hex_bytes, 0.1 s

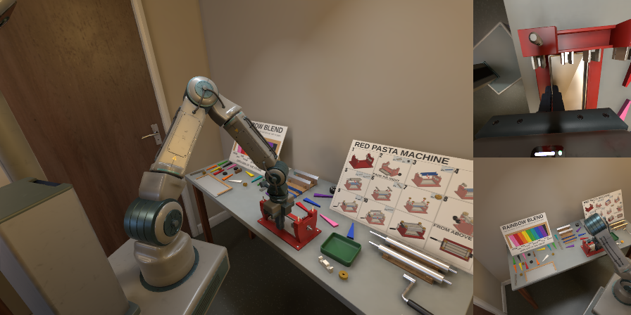R 95 564 650, 0 100 1, 81 -1 59, 2. Base. Camera 1371, -5 38 92, 99 13 0

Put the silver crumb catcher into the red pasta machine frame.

7FD808801800800800FFF800800800
